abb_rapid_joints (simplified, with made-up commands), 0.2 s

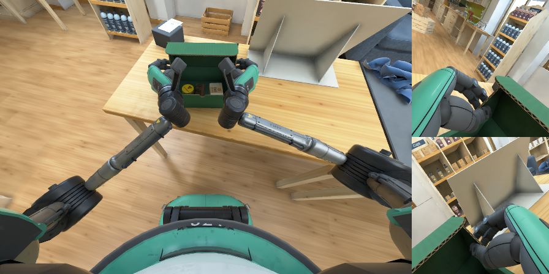R joints 50 34 -65 117 -34 -91 150, 589 -98 150, 90 28 -33, 35 -92 18, 0, tips 19 42 123, 23 58 125, 5 54 124, -10 43 56, -22 42 51. L joints 31 25 -45 118 -45 -79 137, 590 116 146, 90 -26 -34, -34 -92 -19, 0, tips 19 -42 123, 24 -58 125, 6 -53 123, -10 -43 56, -22 -42 51. Torso joints 158. Base. Head 0 50. Camera 172 0 457, 44 0 -90, 0 -100 0
T_ROB_R: MoveAbsJ [50.3,33.7,-65.4,117.1,-33.7,-90.7,150.1], v10, fine, tool0;
T_ROB_R: g_MoveTo 0.0;
T_ROB_R: Set_thumb [18.7,41.9,123.3];
T_ROB_R: Set_index [23.5,58.1,125.3];
T_ROB_R: Set_middle [5.4,53.8,123.9];
T_ROB_R: Set_ring [-10.0,43.1,55.6];
T_ROB_R: Set_little [-21.8,41.5,51.2];
T_ROB_L: MoveAbsJ [31.2,24.6,-45.4,117.7,-44.5,-79.5,136.8], v10, fine, tool0;
T_ROB_L: g_MoveTo 0.0;
T_ROB_L: Set_thumb [19.0,-41.7,123.1];
T_ROB_L: Set_index [24.1,-57.8,125.1];
T_ROB_L: Set_middle [6.2,-53.3,123.4];
T_ROB_L: Set_ring [-10.1,-43.2,56.0];
T_ROB_L: Set_little [-21.9,-41.5,51.3];
Set_torso [158.4];
Set_base [0.0,0.0,0.0];
Set_head [-0.1,50.0];

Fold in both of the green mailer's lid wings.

T_ROB_R: MoveAbsJ [47.2,34.3,-70.1,113.2,-45.9,-87.7,159.9], v150, fine, tool0;
T_ROB_R: Set_thumb [15.7,58.9,115.3];
T_ROB_R: Set_index [21.5,46.1,121.3];
T_ROB_R: Set_middle [5.2,48.1,120.8];
T_ROB_R: Set_ring [-10.1,43.3,55.2];
T_ROB_R: Set_little [-21.2,40.7,52.0];
T_ROB_L: MoveAbsJ [27.9,26.8,-49.3,113.1,-57.4,-74.2,150.4], v150, fine, tool0;
T_ROB_L: g_MoveTo 0.4;
T_ROB_L: Set_thumb [15.4,-58.8,116.0];
T_ROB_L: Set_index [21.8,-45.4,120.9];
T_ROB_L: Set_middle [5.9,-49.7,121.8];
T_ROB_L: Set_ring [-10.2,-43.5,55.7];
T_ROB_L: Set_little [-21.2,-40.6,52.0];
Set_base [-0.1,0.1,0.0];
Set_head [0.0,50.0];
